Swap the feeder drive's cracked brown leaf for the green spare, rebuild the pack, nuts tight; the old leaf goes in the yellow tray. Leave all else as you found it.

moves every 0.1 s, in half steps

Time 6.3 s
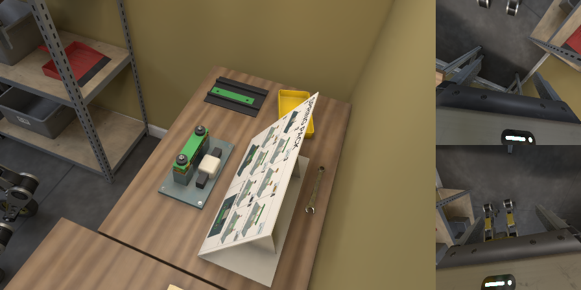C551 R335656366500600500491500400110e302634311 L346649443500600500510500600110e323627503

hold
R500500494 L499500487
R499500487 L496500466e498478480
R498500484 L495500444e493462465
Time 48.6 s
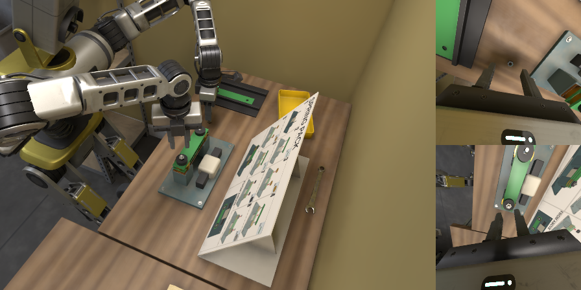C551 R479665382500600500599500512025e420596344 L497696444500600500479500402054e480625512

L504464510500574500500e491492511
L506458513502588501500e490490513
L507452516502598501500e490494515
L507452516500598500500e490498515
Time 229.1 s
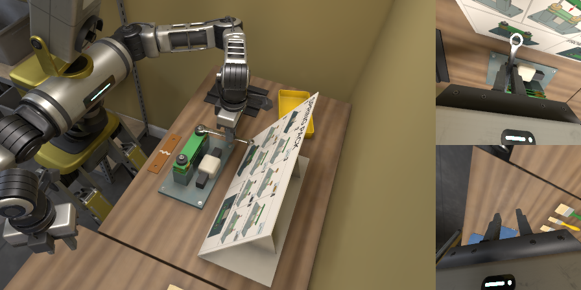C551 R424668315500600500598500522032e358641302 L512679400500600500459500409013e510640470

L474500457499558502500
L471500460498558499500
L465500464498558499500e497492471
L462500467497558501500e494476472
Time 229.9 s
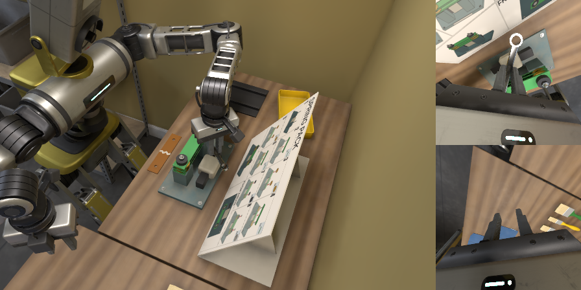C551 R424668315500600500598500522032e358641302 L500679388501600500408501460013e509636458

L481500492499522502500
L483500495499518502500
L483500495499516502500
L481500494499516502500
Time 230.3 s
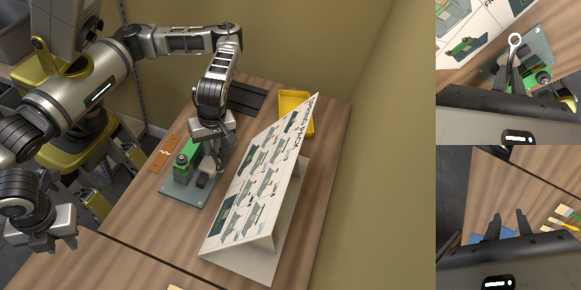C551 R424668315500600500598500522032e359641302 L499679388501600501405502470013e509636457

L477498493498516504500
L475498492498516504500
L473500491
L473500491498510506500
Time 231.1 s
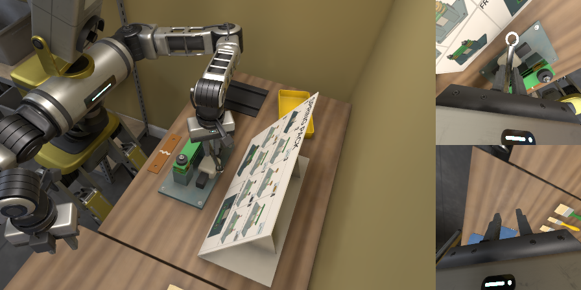C551 R424668315500600500598500522032e358641302 L499679388503600501403503477015e509636457

hold
L489496495496488505500
L501496498496472505500
L505494498498478506500
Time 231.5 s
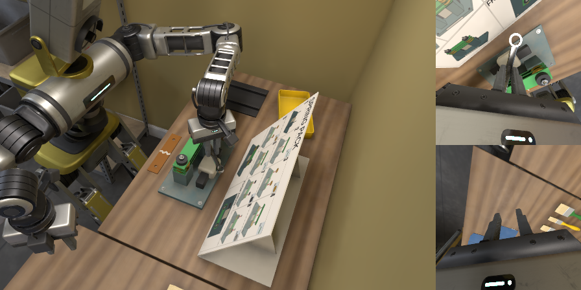C551 R423668315500600500598500522032e358641302 L499679388501600500406501465013e509637458

L507496492498492504500
L510498485
L515494480
L513480479
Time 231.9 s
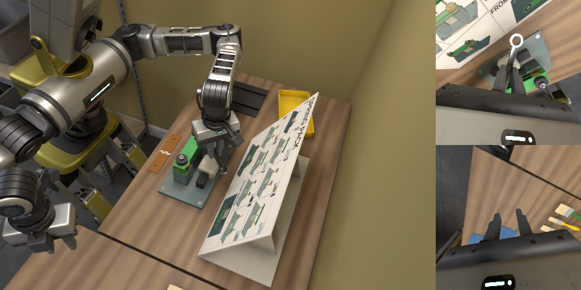C551 R424668315500600500598500522032e358641302 L501678385500600500407500464013e508636456

L502470490
L490468481
L482476460500504500500
L471490434501508498500
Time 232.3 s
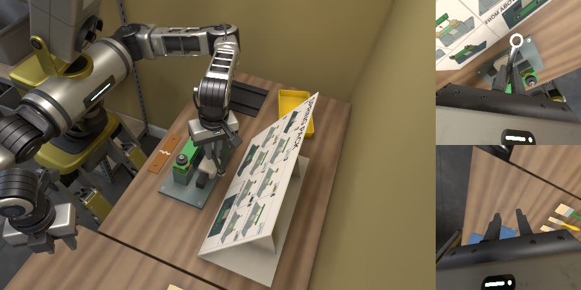C551 R424668315500600500598500522032e358641302 L499672378500600500406500465012e506633450

L462500418501508498500
L460508413498508499500
L463512416498508499500
L469512433500508500500
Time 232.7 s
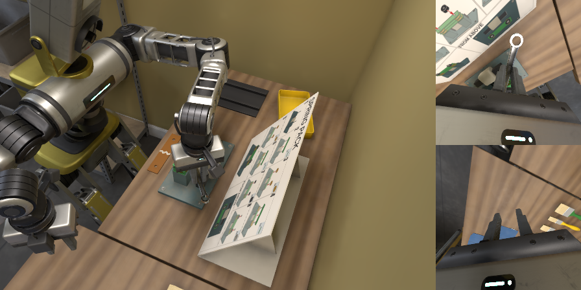C551 R424668315500600500598500522032e358641302 L490674360500600500404500471012e499633432

L478510454
L490506477498502499500
hold
hold
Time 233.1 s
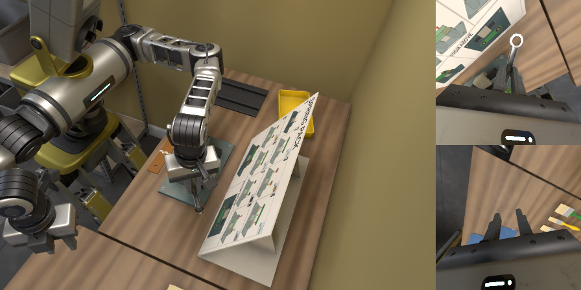C551 R424668315500600500598500522032e358641302 L488675356500600500404500473012e495633426

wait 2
L500502500
L500506500
L500510500
L499510502
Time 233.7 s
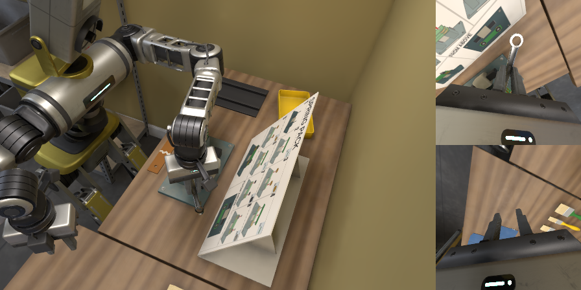C551 R424668315500600500598500522032e358641302 L488676356500600500404500473012e495634427

L499510502
L500510500
L499508502
L496504505
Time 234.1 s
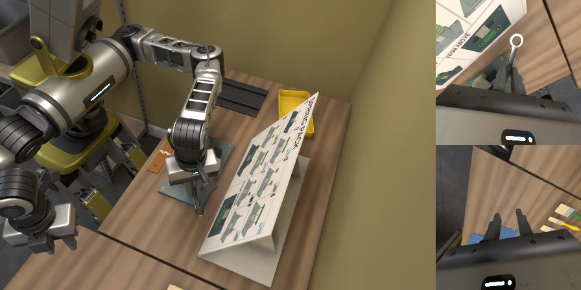C551 R424668315500600500598500522032e358641302 L488679356500600500404500473012e496635427

L496500505
L497500503
L497500503
L500500506
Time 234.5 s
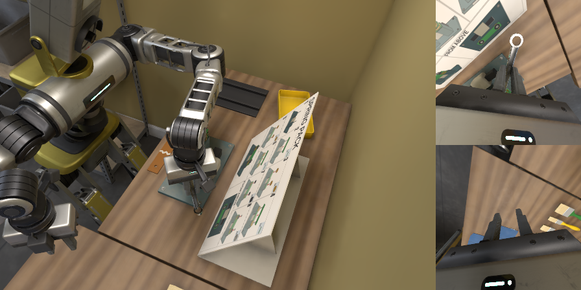C551 R424668315500600500598500522032e358641302 L487679357500600500404500473012e496635428

hold
L497498503
L495498502
L498498504
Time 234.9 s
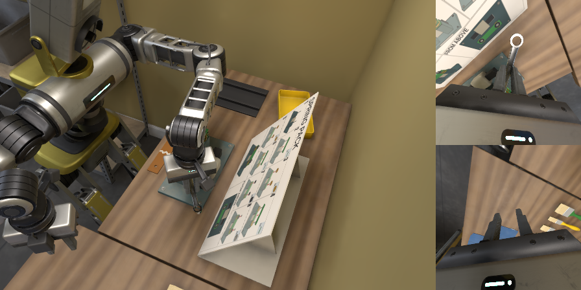C551 R424668315500600500598500522032e358641302 L487679358501600500404500473012e497635428

hold
L497500503
L494500504
L495500507
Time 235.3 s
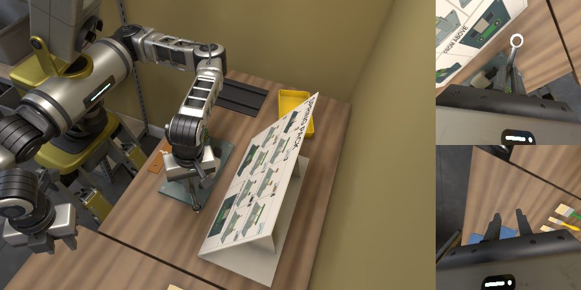C551 R424668315500600500598500522032e358641302 L487679359501600500404500473012e497635429

L495500507
L495500507
L496500505
hold
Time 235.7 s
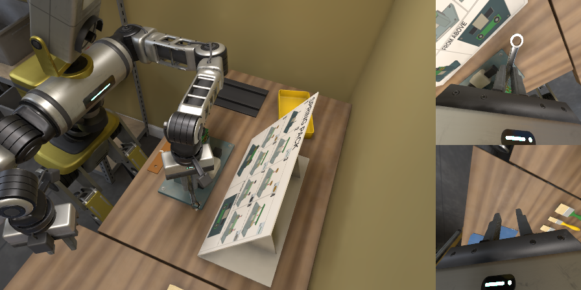C551 R424668315500600500598500522032e358641302 L486679360500600500404500473012e498635430

hold
L480498496502524501500
L459498494500550500500
L450500495500560500500
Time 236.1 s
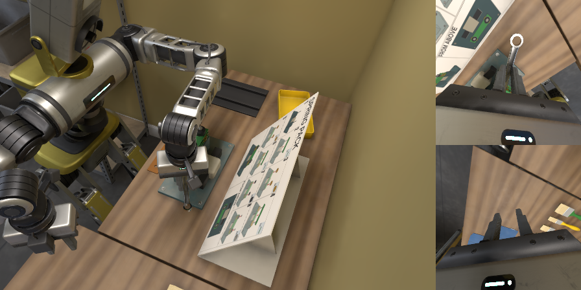C551 R424668315500600500598500522032e358641302 L482679359501600500400501491012e497635429

L452500502501558503500
L452500506501558503500
L452500511500558500500
L454500518500558500500
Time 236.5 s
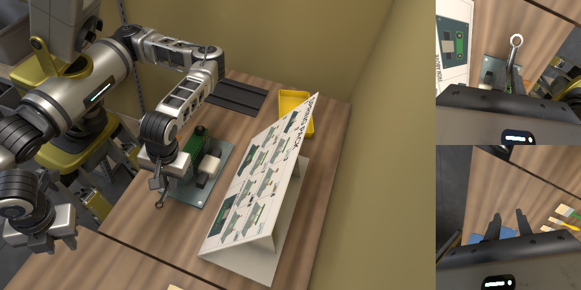C551 R424668315500600500598500522032e358641302 L471679360501600500407501535013e496635427

L454500522501558503500
L459500527501558503500
L461500532502558501500
L466500536502558501500
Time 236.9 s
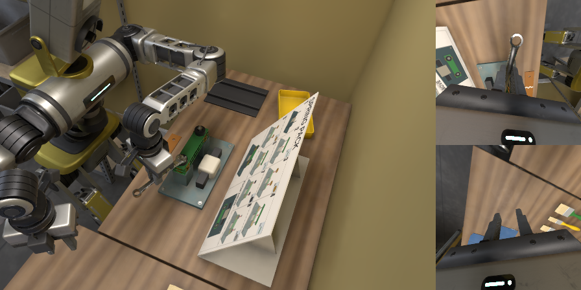C551 R424668315500600500598500522032e358641302 L463679366501600499431501573012e497636428

L469498539502560501500
L474498543502560501500e511484522
L477498545502558501500e510478523
L483500547502558501500
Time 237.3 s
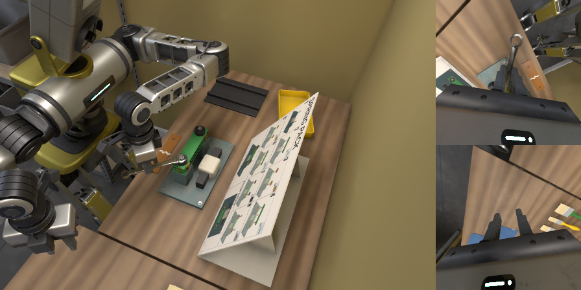C551 R424668315500600500598500522032e358641302 L457679374500600499470501595013e499634432

L489500549502560501500
L495498550502560501500
L499498549502556501500
L503500540503546499500e512492529
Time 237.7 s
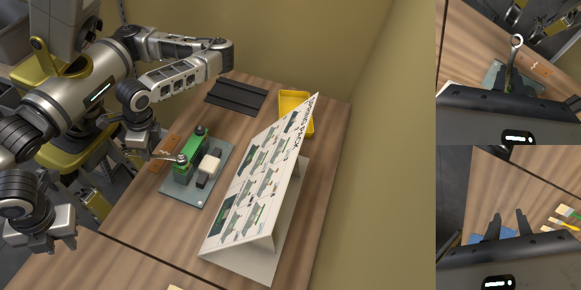C551 R424668315500600500598500522032e358641302 L456679384500600499513501599013e503636438

L503500529503534499500e507480525
L504500523503524499500e505484519
L503498519503520499500
L504498517502518501500
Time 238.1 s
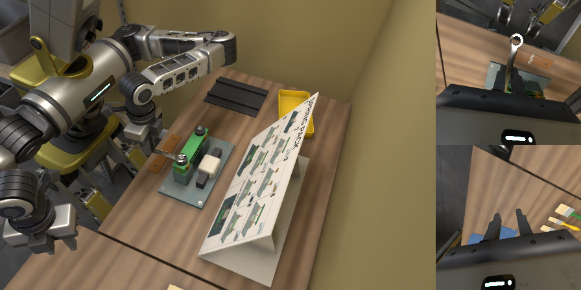C551 R424668315500600500598500522032e358641302 L456679389500600499532501595013e504634443

L504498517502516501500
L503500514502512501500
L502500512503510499500
L502500512503510499500
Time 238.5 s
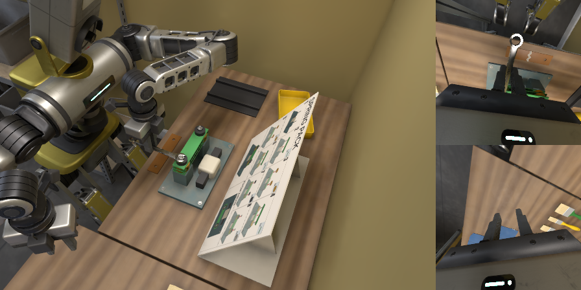C551 R424668315500600500598500522032e358641302 L457679391500600499542501591013e505635445

L502500512502510501500
hold
hold
hold
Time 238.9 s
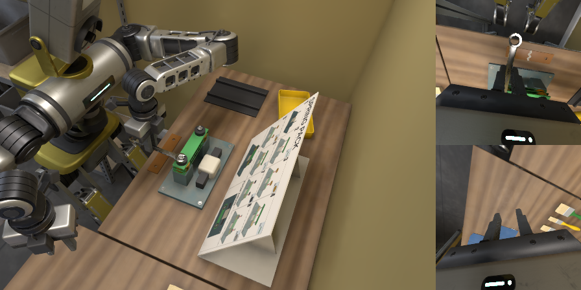C551 R424668315500600500598500522032e358641302 L457679391500600498545502589013e505635445

L504500512504506500500
L506500517504512500500
L509500521504516500500
L509500525505518498500
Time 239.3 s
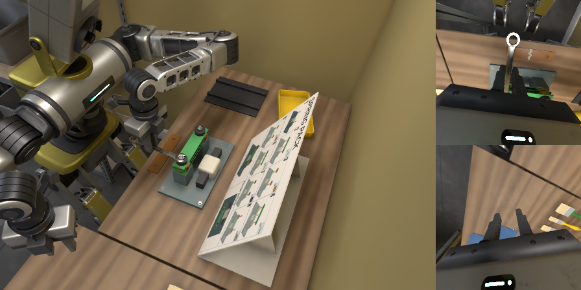C551 R423668314500600501598499522032e358641302 L458679391499600497551503586015e506636446

L512498529505518498500
L500500504500496500500
hold
hold
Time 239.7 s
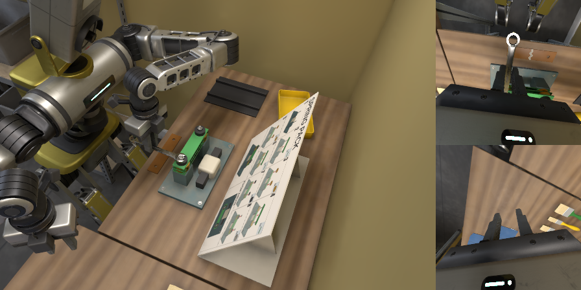C551 R424668315500600500597500522032e358641302 L457679391499600495550505587014e506636447

hold
hold
hold
L501498503503496499500
L498498499503490499500
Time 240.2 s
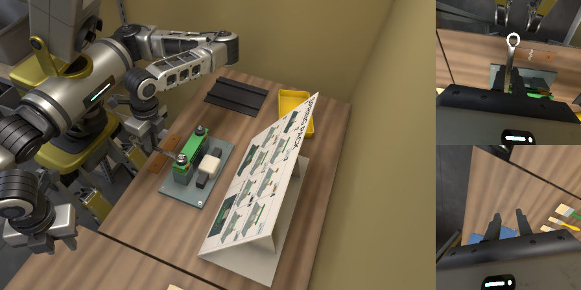C551 R424668315500600500598500522032e358641302 L457679391499600496548504588014e506636446

L494500498502494501500
L489500500
L480498501
L472498504
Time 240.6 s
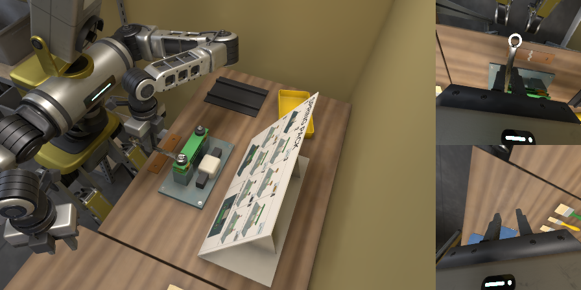C551 R424668315500600500598500522032e358641302 L457679391500600496544503590013e505635445

L472498504
hold
hold
hold
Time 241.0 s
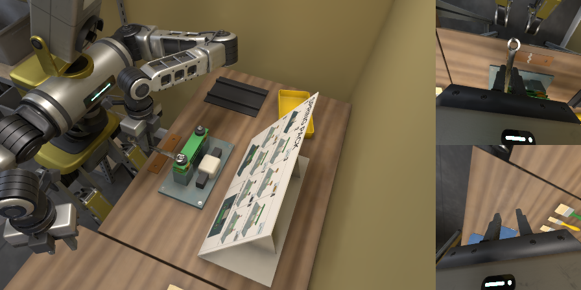C551 R424668315500600500598500522032e358641302 L455679392500600497545503589013e505635444

hold
hold
L496500500503498503500
L497500503507494503500
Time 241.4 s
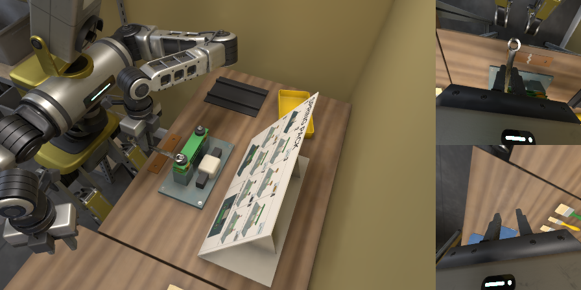C551 R424668315500600500598500522032e358641302 L455679392500600497545503590013e505635444

L499500502506496502500
hold
hold
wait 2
L497500501501498503500
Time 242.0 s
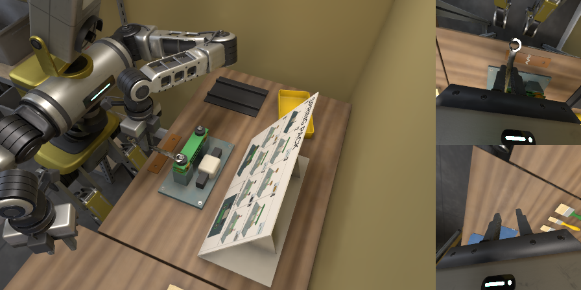C551 R424668315500600500598500522032e358641302 L455679392499600500542501591012e505635444

L495500502501496503500
L490500503
L488500504
L499498502500500500500
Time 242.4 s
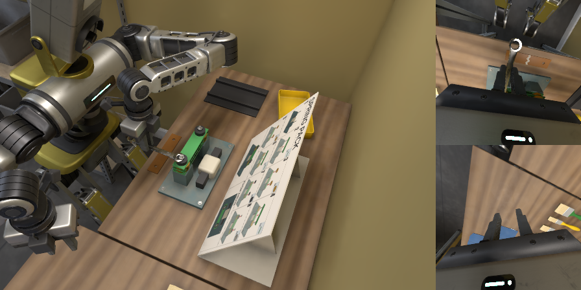C551 R424668315500600500598500522032e358641302 L454679392499600499541501591012e504635443

L499500502
hold
hold
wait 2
L497500497504496502500
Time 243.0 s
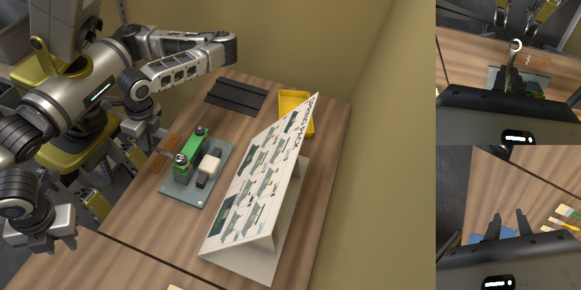C551 R424668315500600500598500522032e358641302 L454679392499600499541501591012e505635444

L496500494504492500500
L497500492503490499500
L499500493500490500500
hold
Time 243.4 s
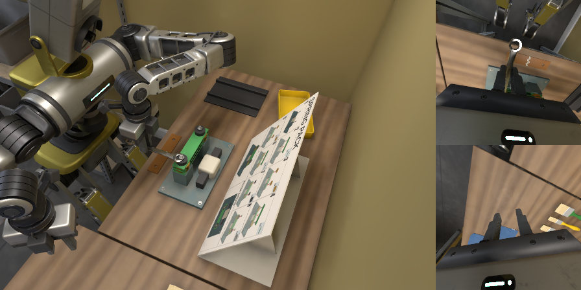C551 R424668315500600500598500522032e358641302 L454679391499600501536499593012e504634442

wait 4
L503500499
hold
hold
L500500500
L496500500
L491500501
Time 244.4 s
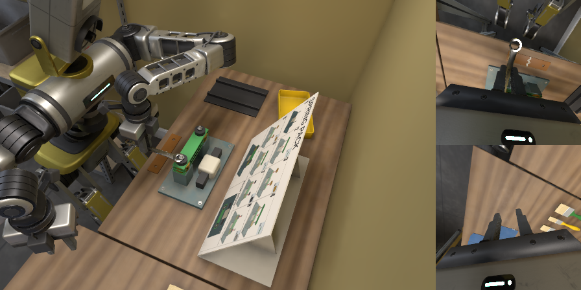C551 R424668315500600500598500522032e358641302 L453679390499600501535500594012e504634441

L487498501
L488498502
L490498503
L493500501
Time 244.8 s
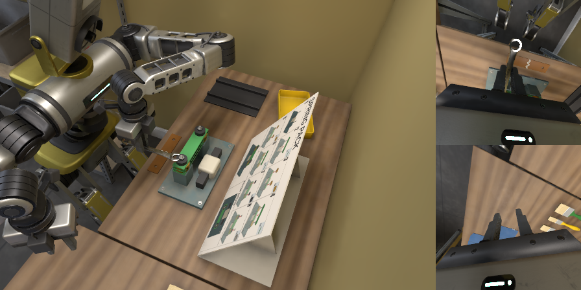C551 R424668315500600500598500522032e358641302 L451679391499600501535500594012e503633440

L496500500
hold
hold
L500486500
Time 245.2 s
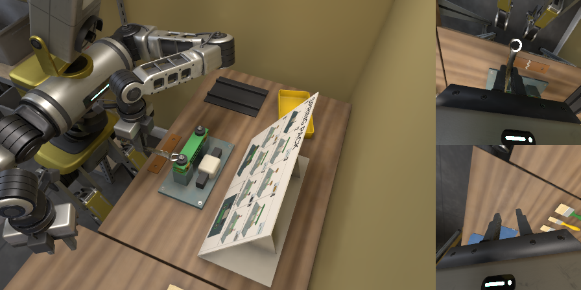C551 R424668315500600500598500522032e358641302 L451678391499600501535500594012e503633440

L502474501500498500500
L505474504500484500500
L511482509498468499500
L516486513499456497500
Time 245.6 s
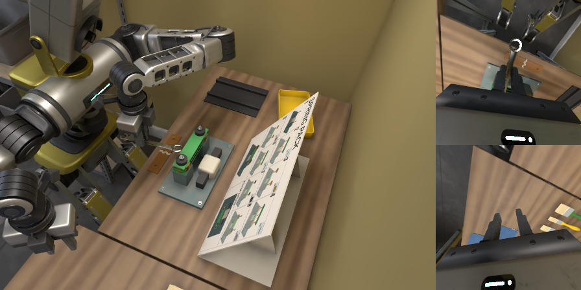C551 R424668315500600500598500522032e358641302 L452673392500600500519500598012e503630442

L518488518501448498500
L520490521500444500500
L521492522500442500500
L528492527500434500500
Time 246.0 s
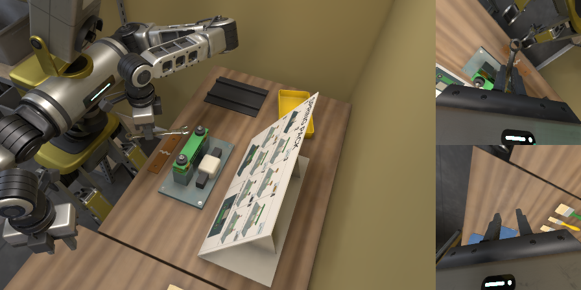C551 R424668315500600500598500522032e358641302 L457671397500600500476500597012e504627449

L532492532500424500500
L536494538500414500500e506478565
L542494541502406501500
L547496545502400501500
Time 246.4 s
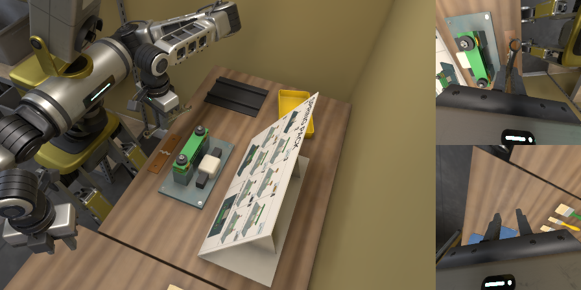C551 R424668315500600500598500522032e358641302 L465670405499600500421499561012e506623462

L548498547501398498500
L549500550501398498500
L551502551501400498500e491494581
L551506551500406500500e486498576
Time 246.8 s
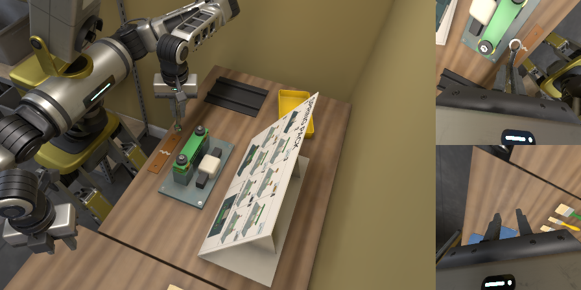C551 R424668315500600500598500522032e358641302 L476671416500600500401500490012e505622480

L550510548502412501500e487504570
L547512545502420501500
L544514541501426498500
L541516543501430498500
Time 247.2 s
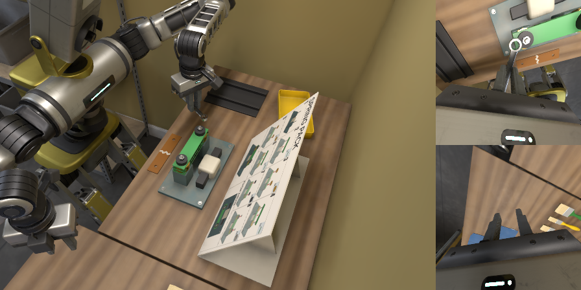C551 R424668315500600500598500522032e358641302 L486674426500600500424500435012e502624494

L543520543501432498500
L543526543501436498500
L541530543502440501500
L538532539502446501500
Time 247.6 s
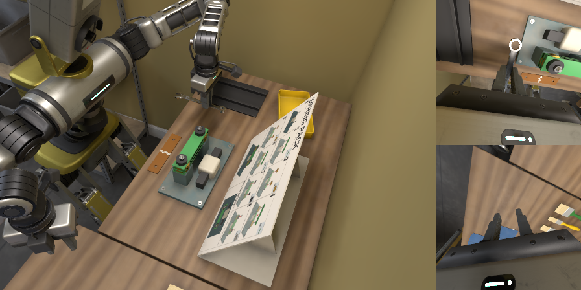C551 R424668315500600500598500522032e358641302 L495679435500600500462500407012e499630505

L534536533500452500500
L531544530500456500500
L528548527501460498500e487518527
L523554522501466498500
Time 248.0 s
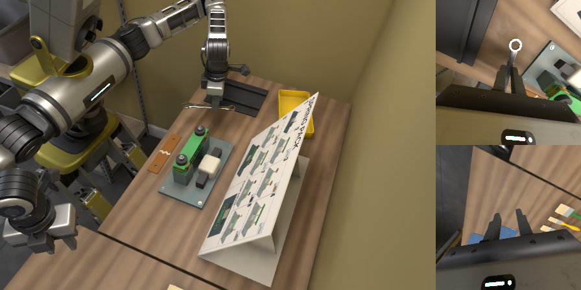C551 R424668315500600500598500522032e358641302 L502689441500600500494500400012e496635512

L518558518500470500500
L514564514500476500500
L509564510500482500500
L504550506500490500500
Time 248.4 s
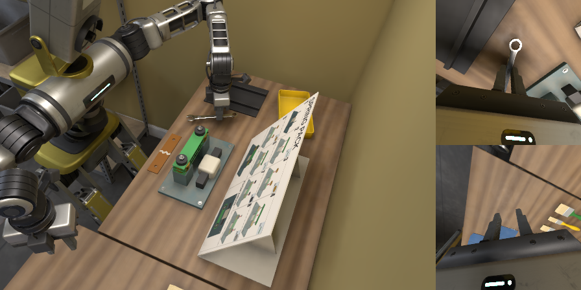C551 R424668315500600500598500522032e358641302 L505703444499600501510501401012e495640515

L502530501
L500514500
L498504499500500500518
L500500500
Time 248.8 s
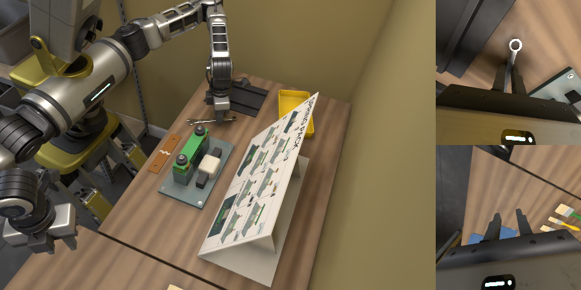C551 R424668315500600500598500522032e358641302 L505706444500600500511500401028e495642515

hold
L500500500
L500498500
L500486500
L500474500500504500504
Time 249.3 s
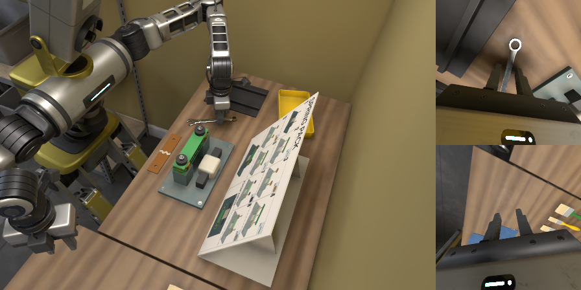C551 R424668315500600500598500522032e358641302 L505705444500600500511501401030e495641515

L502476501500524500500
L507480503498546499500
L514484503498562495500e493492506
L518484503498570488500e491492511
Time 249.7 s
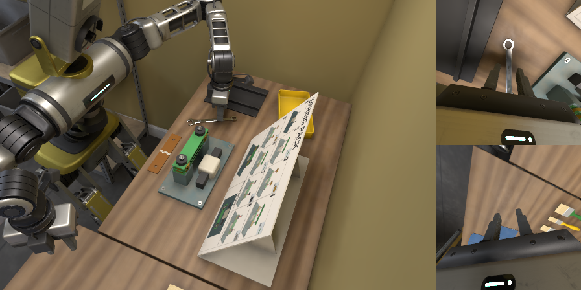C551 R424668315500600500598500522032e358641302 L506700444501600499481500402034e494640516

L521486502493574484500e484500519
L523490501489574480500
L525492502481582477500
L528492501475590477500
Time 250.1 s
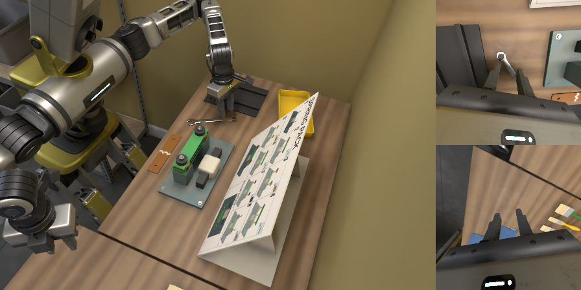C551 R424668315500600500598500522032e358641302 L511698445512598487430499429034e489642522

L526494500471588482500
L522496498469584485500
L520498499470582490500
L517500500470582494500
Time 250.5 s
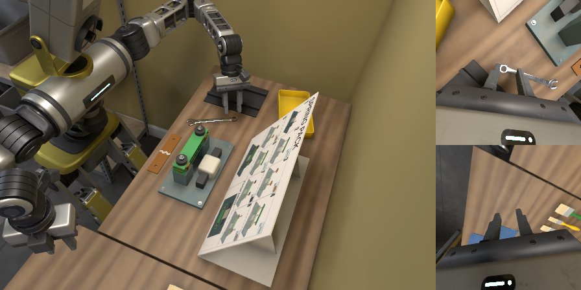C551 R424668315500600500598500522032e358641302 L516697444505591459401498485034e479647531

L514500502470580501500
L512502503471578503500
L507506503471578508500
Re500500500 L504510506471578512500e557492450
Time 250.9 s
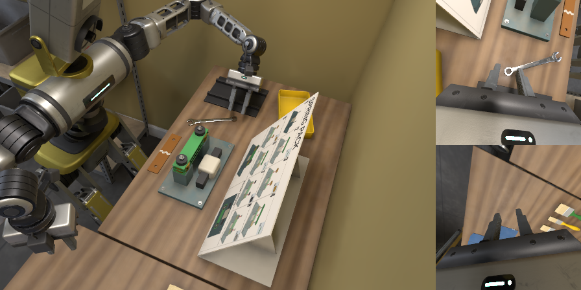C551 R424668315500600500598500522032e358641302 L519697445473579445410498543034e484647527

L502510505475572514500
L500508504482560512500
L496508505487542510500
L497504503493520506500
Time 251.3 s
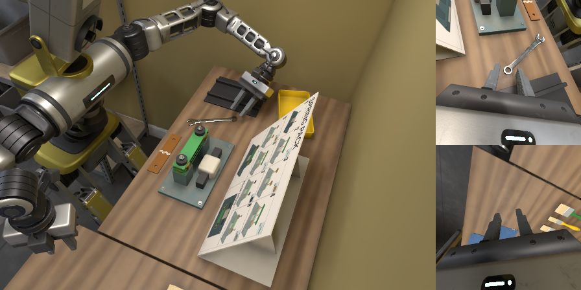C551 R424668315500600500598500522032e358641302 L519699446443567453437500578034e495647516

hold
hold
hold
hold
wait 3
